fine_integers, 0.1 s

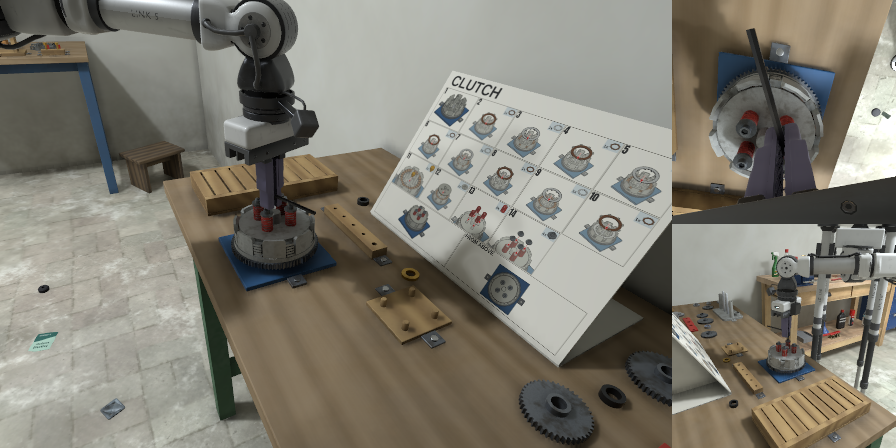R 647 -216 118, 0 0 -100, -94 34 0, 4. Base. Camera 171 -459 392, 83 25 -51, 31 -95 5
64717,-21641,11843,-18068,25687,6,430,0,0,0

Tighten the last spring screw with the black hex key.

64539,-21509,11843,-14674,27772,25,0,28,-1,0
